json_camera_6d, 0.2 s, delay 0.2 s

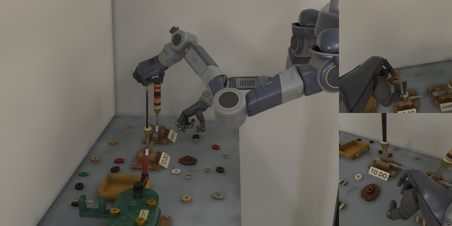R 85 81 1835, -2 98 -17, -100 -2 4, 25, tips 16 19 107, 16 74 107, 6 44 74, -10 41 66, -21 39 59. L -73 -105 1641, -4 64 76, 100 0 5, 14, tips 17 -26 107, 17 -65 108, 6 -45 63, -10 -43 56, -22 -42 51. Base. Camera 782, 1 -94 -34
{"right": {"position": [0.085, 0.081, 1.835], "rotation": [-0.034, -0.175, -0.984, -0.999, -0.015, 0.037], "gripper": 0.025, "thumb": [0.016, 0.019, 0.107], "index": [0.016, 0.074, 0.107], "middle": [0.006, 0.044, 0.074], "ring": [-0.010, 0.041, 0.066], "little": [-0.021, 0.039, 0.059]}, "left": {"position": [-0.073, -0.105, 1.641], "rotation": [-0.031, -0.765, 0.644, 0.999, -0.001, 0.048], "gripper": 0.014, "thumb": [0.017, -0.026, 0.107], "index": [0.017, -0.065, 0.108], "middle": [0.006, -0.045, 0.063], "ring": [-0.010, -0.043, 0.056], "little": [-0.022, -0.042, 0.051]}, "base": [0.000, 0.000, 0.000]}

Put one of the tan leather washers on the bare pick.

{"right": {"position": [0.085, 0.081, 1.835], "rotation": [-0.034, -0.175, -0.984, -0.999, -0.015, 0.037], "gripper": 0.024, "thumb": [0.016, 0.018, 0.107], "index": [0.016, 0.074, 0.108], "middle": [0.007, 0.043, 0.074], "ring": [-0.010, 0.040, 0.065], "little": [-0.021, 0.039, 0.059]}, "left": {"position": [-0.081, -0.109, 1.665], "rotation": [-0.062, -0.768, 0.637, 0.997, -0.016, 0.078], "gripper": 0.000, "thumb": [0.017, -0.032, 0.105], "index": [0.018, -0.058, 0.106], "middle": [0.006, -0.045, 0.063], "ring": [-0.010, -0.043, 0.056], "little": [-0.021, -0.041, 0.052]}, "base": [0.000, 0.000, 0.000]}
